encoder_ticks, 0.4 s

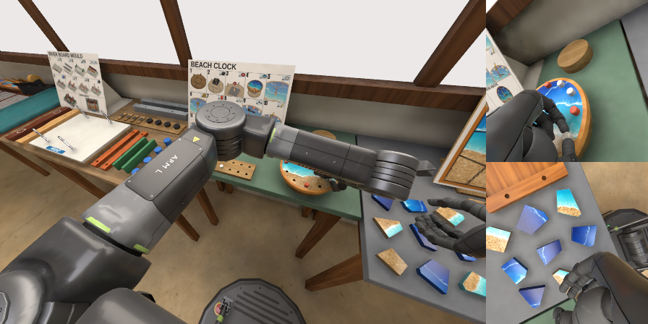R joints 93 74 -70 130 -90 88 31, 434 -271 899, 71 34 -61, -55 -26 -79, 20, tips 15 30 125, 21 65 125, 4 65 125, -13 65 121, -27 67 109. L joints 100 -3 -96 89 55 -103 116, 502 -82 825, 5 2 -100, -89 -45 -5, 2, tips 18 -34 106, 18 -57 108, 6 -45 63, -10 -43 57, -22 -42 52. Torso joints 176. Base. Camera 156 30 1254, 59 29 -75, 37 -93 -7
3108,2887,1251,3530,1019,3054,2397,20,15,30,125,21,65,125,4,65,125,-13,65,121,-27,67,109,3186,2009,960,3058,2673,872,3373,2,18,-34,106,18,-57,108,6,-45,63,-10,-43,57,-22,-42,52,176,0,0,2048

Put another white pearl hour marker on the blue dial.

3109,2887,1252,3531,1020,3055,2397,21,15,29,125,21,65,125,5,65,125,-13,65,121,-27,67,109,3186,2008,961,3057,2675,871,3371,2,18,-33,106,18,-58,108,6,-45,63,-11,-43,56,-22,-42,52,175,0,0,2048
